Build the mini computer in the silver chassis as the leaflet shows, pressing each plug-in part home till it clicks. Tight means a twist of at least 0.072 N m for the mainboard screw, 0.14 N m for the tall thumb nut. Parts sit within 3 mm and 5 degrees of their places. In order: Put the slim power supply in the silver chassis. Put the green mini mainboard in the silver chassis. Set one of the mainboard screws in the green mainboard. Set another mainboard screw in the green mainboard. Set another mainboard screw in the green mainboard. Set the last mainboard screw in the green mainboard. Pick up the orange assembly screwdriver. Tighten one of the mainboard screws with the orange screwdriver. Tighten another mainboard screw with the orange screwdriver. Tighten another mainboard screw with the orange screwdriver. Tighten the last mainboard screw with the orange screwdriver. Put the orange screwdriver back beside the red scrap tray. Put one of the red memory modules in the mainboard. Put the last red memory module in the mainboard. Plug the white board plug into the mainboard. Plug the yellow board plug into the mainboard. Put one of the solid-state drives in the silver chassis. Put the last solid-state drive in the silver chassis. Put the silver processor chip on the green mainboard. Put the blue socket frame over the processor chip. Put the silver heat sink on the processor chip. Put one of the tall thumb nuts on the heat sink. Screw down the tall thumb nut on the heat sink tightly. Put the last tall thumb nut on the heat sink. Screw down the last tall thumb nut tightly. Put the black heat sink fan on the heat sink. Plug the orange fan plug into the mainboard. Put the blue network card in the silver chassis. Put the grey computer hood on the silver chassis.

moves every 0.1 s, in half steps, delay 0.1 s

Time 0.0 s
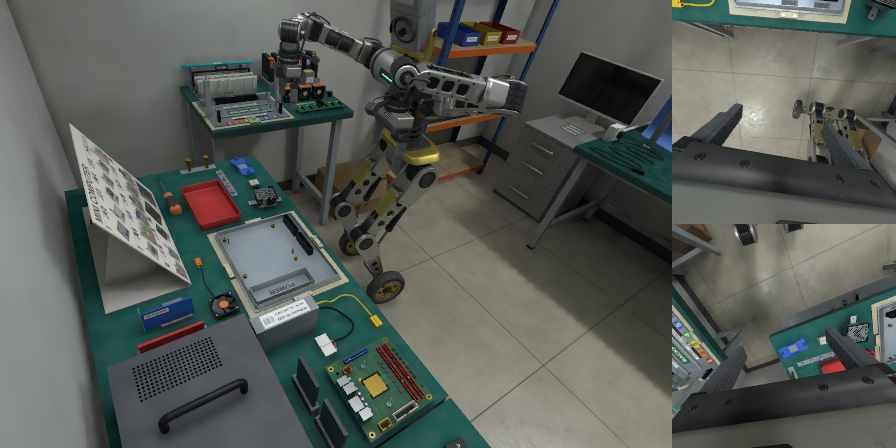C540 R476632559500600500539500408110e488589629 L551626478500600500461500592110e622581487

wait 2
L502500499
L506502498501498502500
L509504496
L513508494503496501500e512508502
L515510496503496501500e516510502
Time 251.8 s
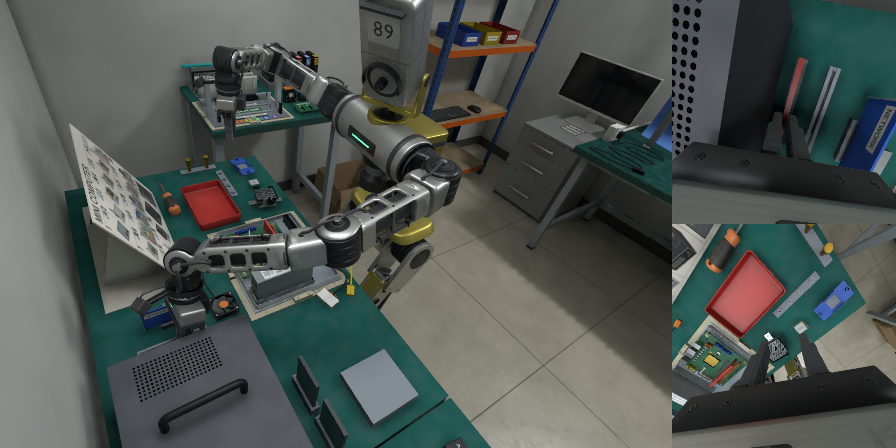C540 R440642508500600500496500600041e462604575 L446685357496595469444523579008e519620380

L501490497
L500498500500500500497
L500500500
hold
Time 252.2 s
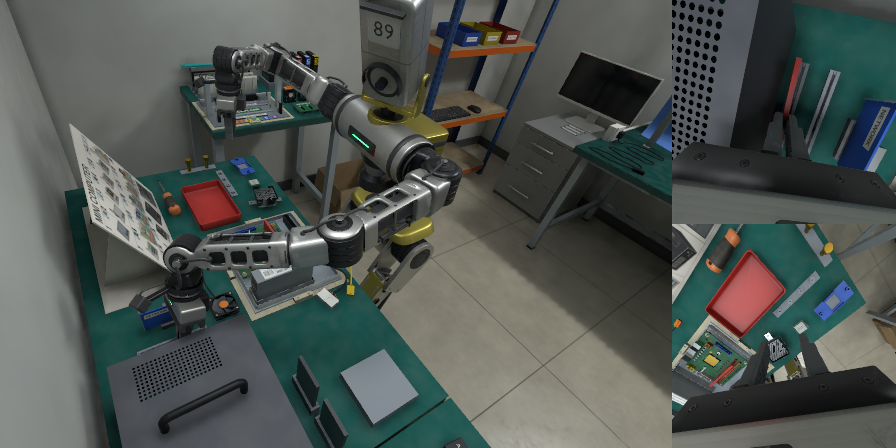C540 R440642508500600500496500600041e462604575 L446683356496595469443523579005e519620380

L501500502500500500508
hold
hold
hold
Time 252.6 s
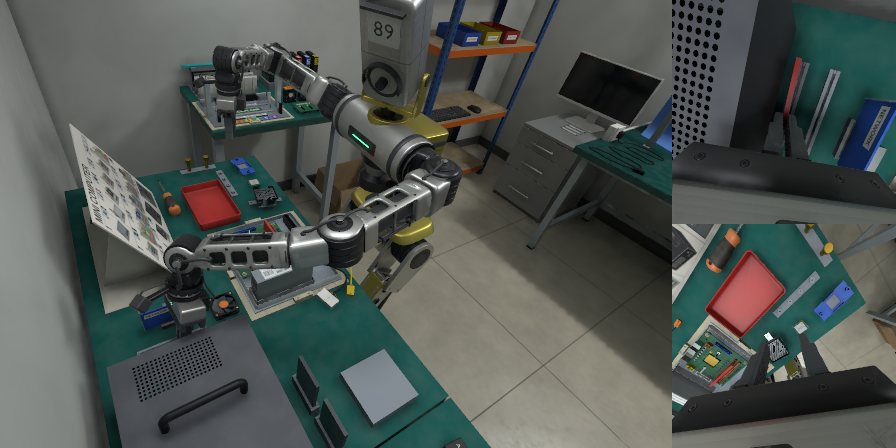C540 R440642508500600500496500600041e462604575 L446683356496595469443523579006e519620380

L498474501499500498490
L499448503499502498500
L500424511500506500500
Re500502500 L509414520502510499500e517450479
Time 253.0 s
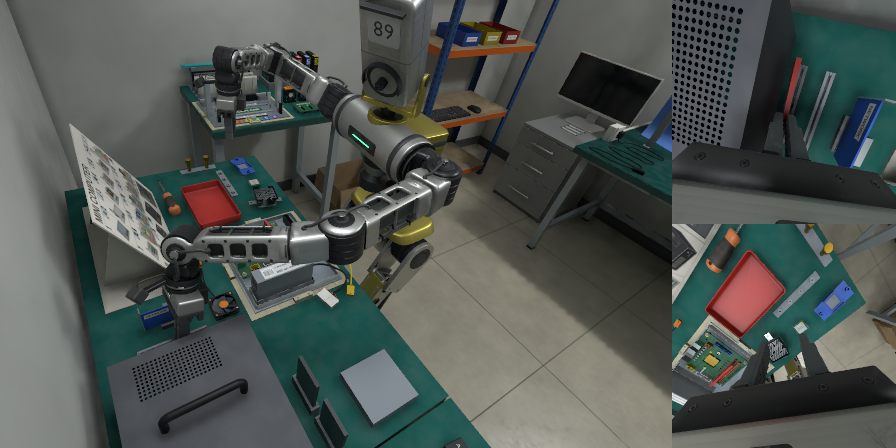C540 R440642508500600500496500600041e462604575 L446674357496595468445524580005e520615379

L519422544504522498500
L531442567506536498500
L539470586507546497500
L542492593510550498500
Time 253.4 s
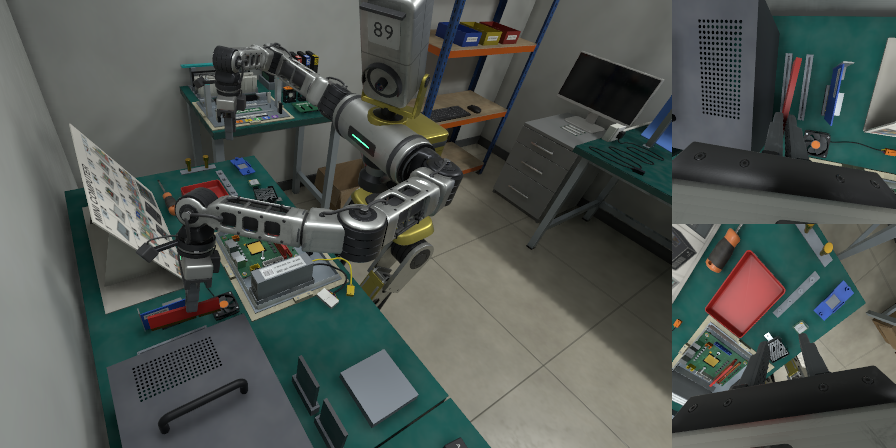C540 R440642508500600500496500600041e462604575 L452661370490596473466522592005e528607371

L544500597510550498500e535496474
L545502598509550496500e527496482
L543502601509552496500e519500488
L545504600510552498500e515506489
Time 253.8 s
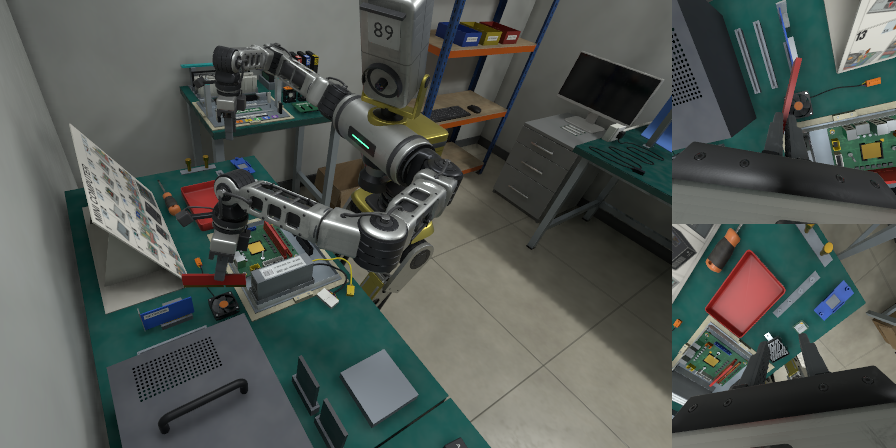C540 R440642508500600500496500600041e462604575 L461661392483597485503516599005e535607367

L545504600510552498500e508504494
L545502600509552496500
L545500598509552496500
L546500598510552498500
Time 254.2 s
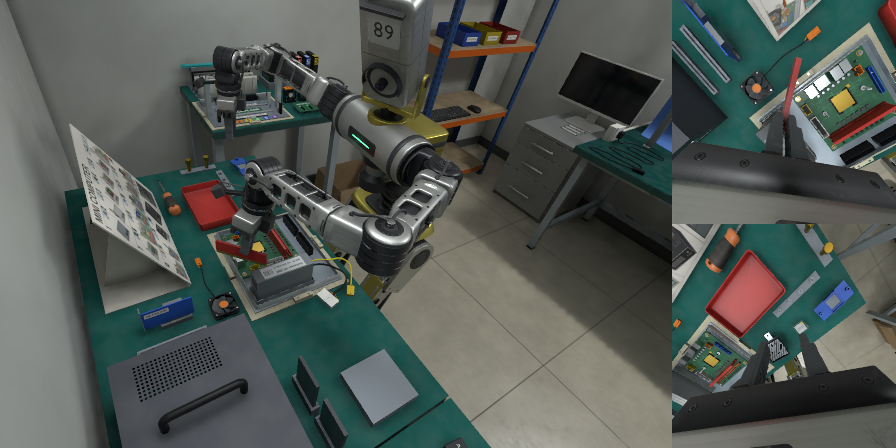C540 R440642508500600500496500600041e462604575 L471661413482598498541509591005e535608366

L546500598510550498500
L547502599509550496500
L547502599509552496500e473504518
L547508593508548499500e473506518
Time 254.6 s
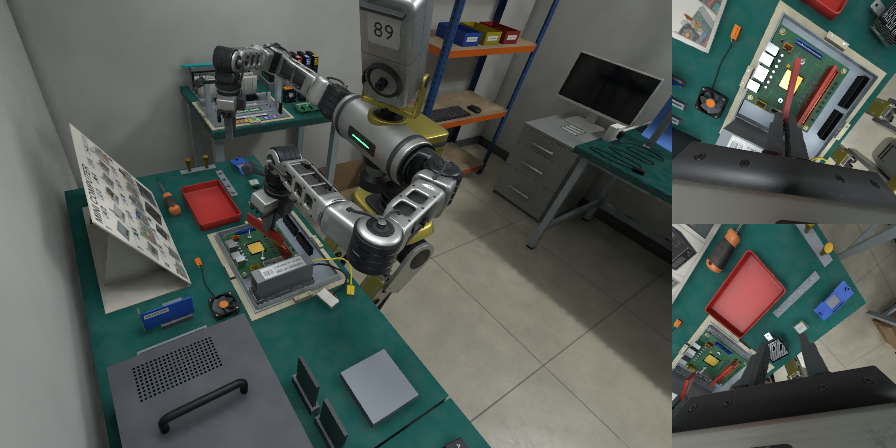C540 R440642508500600500496500600041e462604575 L481661435486598512573502569005e531609369

L536534567506536499500e476522519
Re501502502 L523560543504522498500e483536512
L510558518504510498500e495534504
L502540506
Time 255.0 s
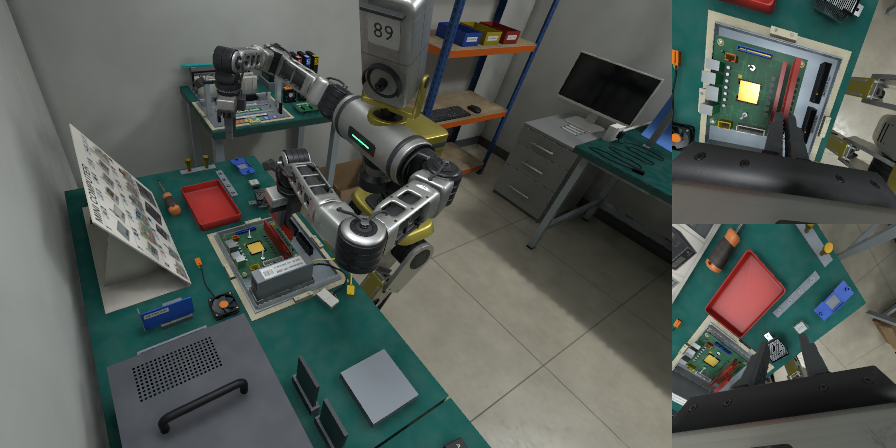C540 R440642508500600500496500600041e462604575 L487671445489598517585500553005e527615372

L500520500
hold
hold
hold
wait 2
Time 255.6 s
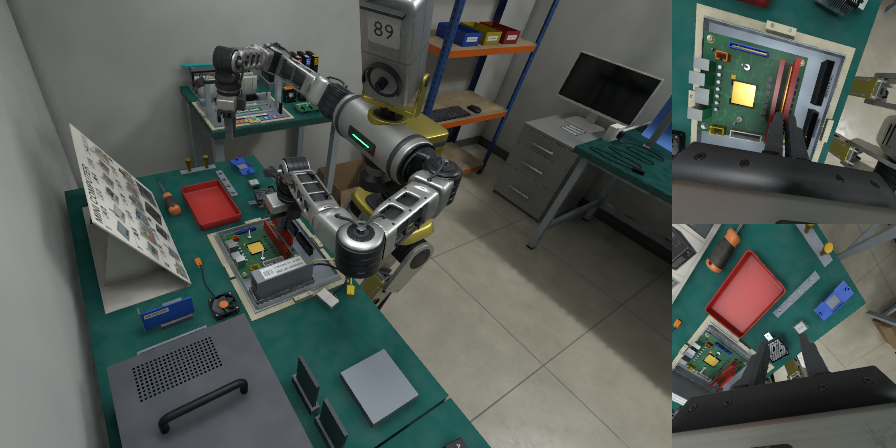C540 R440642508500600500496500600041e462604575 L487673445489598518584500554005e527617372

hold
L499512498
L497526499499500503500
L500530500
L501524502
